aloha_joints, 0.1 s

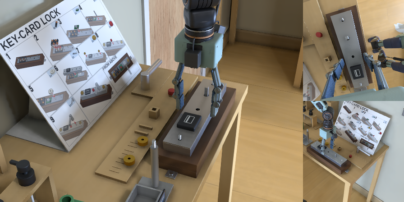R joints 4 34 -38 119 34 38 37, 370 -244 86, -1 0 -100, -98 20 1, 74. Torso joints 368. Base. Camera 282 591 668, 19 -80 -56, -98 -21 -3
[0.071, 0.601, -0.660, 2.074, 0.590, 0.665, 0.643, 0.54, 0.368, 0.000, 0.000, 0.000]

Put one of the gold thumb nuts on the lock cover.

[0.027, 0.562, -0.696, 2.063, 0.545, 0.711, 0.683, 0.54, 0.368, 0.000, 0.000, 0.000]
